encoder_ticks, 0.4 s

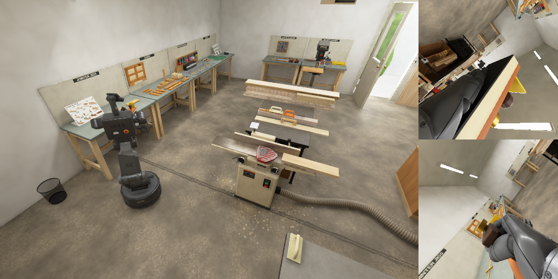R joints 34 4 -64 108 118 83 -23, 495 31 1162, 88 45 17, 44 -89 7, 0, tips 16 48 116, 21 53 124, 5 35 119, -12 42 119, -28 55 108. L joints 58 17 -86 60 -138 -49 25, 581 -48 1099, 19 -42 88, -36 81 47, 28, tips 52 -105 74, 27 -143 97, 4 -153 102, -18 -145 98, -40 -122 85. Torso joints 375. Base. Camera -1936 -461 2289, 78 -21 -59, -27 -96 -1
2439,2098,1320,3281,3394,2996,1787,0,16,48,116,21,53,124,5,35,119,-12,42,119,-28,55,108,2709,2247,1066,2734,476,1488,2330,28,52,-105,74,27,-143,97,4,-153,102,-18,-145,98,-40,-122,85,375,0,0,2048

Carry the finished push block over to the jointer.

2439,2098,1323,3287,3402,2996,1777,0,22,77,97,19,25,109,6,32,117,-12,42,118,-27,53,108,2712,2251,1066,2743,476,1498,2326,28,51,-105,75,26,-144,97,4,-153,102,-18,-145,98,-39,-122,86,375,0,-2,2047
